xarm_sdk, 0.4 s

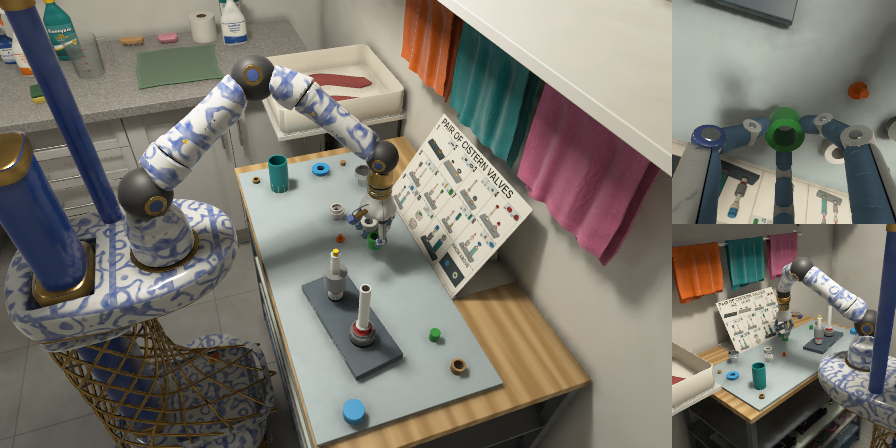R 574 -79 924, 0 -1 -100, 11 99 -1, 33, tips 0 -24 146, 22 13 146, -20 11 146. Base. Camera 195 -873 1815, 23 68 -70, 95 -32 0
arm.set_servo_cartesian([574.4, -79.1, 923.9, -179.4, 0.1, 173.5])
arm.set_gripper_position(195)
arm.move_thumb(0.0, -24.0, 146.1)
arm.move_index(22.4, 12.9, 146.2)
arm.move_middle(-19.9, 11.4, 145.9)
base.move(0.0, 0.0, 0.0)

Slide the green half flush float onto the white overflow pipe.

arm.set_servo_cartesian([547.2, -142.2, 996.1, -179.4, -0.1, 173.5])
arm.set_gripper_position(105)
arm.move_thumb(0.0, -14.6, 142.2)
arm.move_index(9.2, 5.6, 140.1)
arm.move_middle(-7.0, 4.3, 139.6)
base.move(0.0, -0.1, 0.0)
